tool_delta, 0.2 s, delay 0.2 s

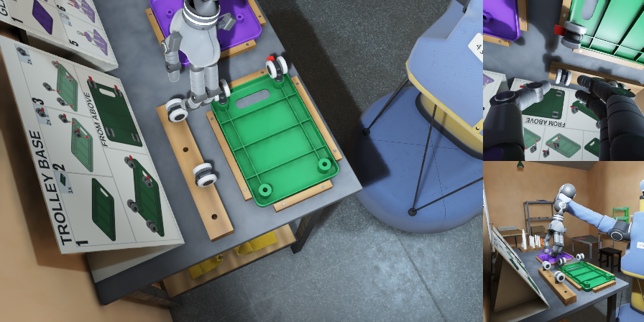R -142 787 453, -29 94 -19, 57 1 -82, 47, tips 0 -36 177, 15 34 178, -15 34 178. Base. Camera 917, -3 94 35, 100 4 0

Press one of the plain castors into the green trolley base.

R495501515506499519501t500500500i500499500m500500500 B500500500
